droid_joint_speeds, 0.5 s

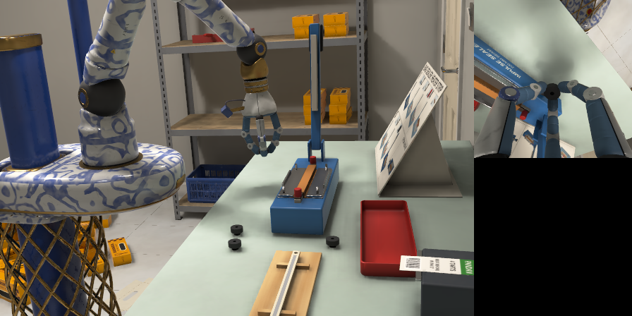R joints 31 29 57 122 -39 44 -52, 432 107 985, 6 -1 -100, -22 97 -2, 21, tips 0 -20 146, 16 8 146, -15 8 146. Torso joints 594. Base. Camera 763 -1236 1367, -28 92 -28, 96 27 -7

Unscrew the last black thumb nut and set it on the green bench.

[-0.61, -0.21, -0.55, 0.26, 0.27, -0.26, 2.17, 0.96, 0.000, 0.000, 0.000, 0.000, 0.000, 0.000, 0.000, 0.000, 0.000, -0.002, 0.000, 0.000, 0.000]
